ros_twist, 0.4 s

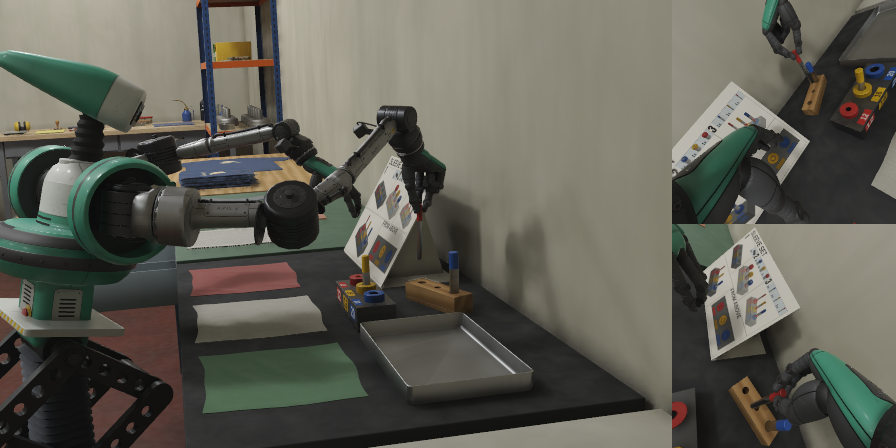R 682 -308 220, 0 0 -100, 94 33 0, 3, tips 15 36 124, 24 53 125, 7 55 125, -10 41 57, -22 41 51. L 637 -40 180, 0 1 -100, -67 74 1, 96, tips 15 12 123, 21 -106 124, 4 -106 125, -13 -107 122, -28 -104 102. Base. Camera -471 -1638 526, 56 80 -19, 81 -58 -5

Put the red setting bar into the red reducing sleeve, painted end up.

right_twist: {linear: {x: -0.167, y: 0.147, z: 0.009}, angular: {x: 0.00, y: 0.00, z: 0.23}}
right_gripper: {position: 0.000}
right_thumb: {thumb_x: 0.000, thumb_y: 0.000, thumb_z: 0.000}
right_index: {index_x: 0.000, index_y: 0.000, index_z: 0.000}
right_middle: {middle_x: 0.000, middle_y: 0.000, middle_z: 0.000}
right_ring: {ring_x: 0.001, ring_y: 0.004, ring_z: -0.002}
right_little: {little_x: 0.000, little_y: 0.000, little_z: 0.000}
left_twist: {linear: {x: 0.000, y: 0.000, z: 0.000}, angular: {x: 0.00, y: 0.00, z: 0.00}}
left_gripper: {position: 0.096}
left_thumb: {thumb_x: 0.000, thumb_y: 0.000, thumb_z: 0.000}
left_index: {index_x: 0.000, index_y: 0.000, index_z: 0.000}
left_middle: {middle_x: 0.000, middle_y: 0.000, middle_z: 0.000}
left_ring: {ring_x: 0.000, ring_y: 0.000, ring_z: 0.000}
left_little: {little_x: 0.000, little_y: 0.000, little_z: 0.000}
cmd_vel: {linear: {x: 0.000, y: 0.000}, angular: {z: 0.000}}
